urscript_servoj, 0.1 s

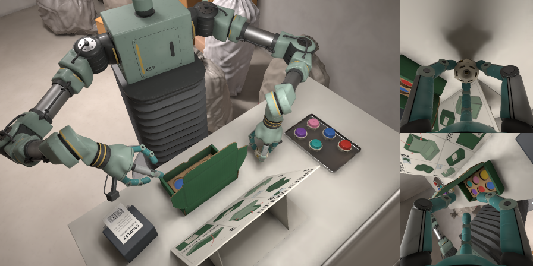R joints 75 53 -52 102 -103 98 -13, 510 -190 253, 13 64 -76, -82 -35 -44, 47, tips 0 -31 146, 27 16 147, -27 16 147. L joints 75 45 -80 103 -129 104 106, 493 207 59, 0 -12 -99, 15 98 -12, 43, tips 0 30 146, 25 -15 146, -25 -15 146. Torso joints 351. Base. Camera 960 -227 937, -58 24 -78, 44 89 -5
servoj([1.3024, 0.9237, -0.9004, 1.7783, -1.7982, 1.7163, -0.2223]) # right
rq_move(171) # right
set_thumb([0.000, -0.031, 0.146]) # right
set_index([0.027, 0.016, 0.147]) # right
set_middle([-0.027, 0.016, 0.147]) # right
servoj([1.3162, 0.7845, -1.3908, 1.8049, -2.2573, 1.8175, 1.8531]) # left
rq_move(178) # left
set_thumb([0.000, 0.030, 0.146]) # left
set_index([0.025, -0.015, 0.146]) # left
set_middle([-0.025, -0.015, 0.146]) # left
set_torso([0.351])
set_base([0.000, 0.000, 0.0000])

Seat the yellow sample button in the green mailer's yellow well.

servoj([1.1802, 0.9288, -0.8027, 1.8041, -1.6664, 1.6396, -0.1099]) # right
rq_move(172) # right
set_thumb([0.000, -0.031, 0.147]) # right
set_index([0.028, 0.016, 0.147]) # right
set_middle([-0.027, 0.015, 0.147]) # right
servoj([1.2458, 0.9065, -1.2135, 1.9256, -2.0702, 1.7303, 1.8669]) # left
rq_move(204) # left
set_thumb([0.000, 0.015, 0.141]) # left
set_index([0.006, -0.004, 0.138]) # left
set_middle([-0.006, -0.004, 0.138]) # left
set_base([0.000, 0.000, -0.0006])
